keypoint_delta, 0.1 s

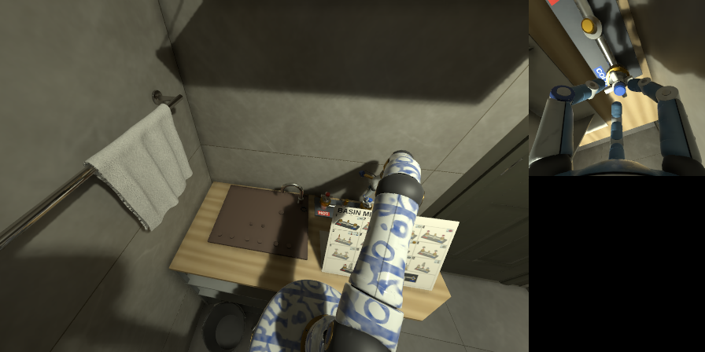R 509 697 548, -1 100 6, 92 -1 40, 38, tips 0 -28 147, 23 13 147, -23 13 146. Base. Camera 833, 0 71 71, 100 0 0

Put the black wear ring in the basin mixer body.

R476486493493501492503500508t500497500i504502500m496502500 B500500500
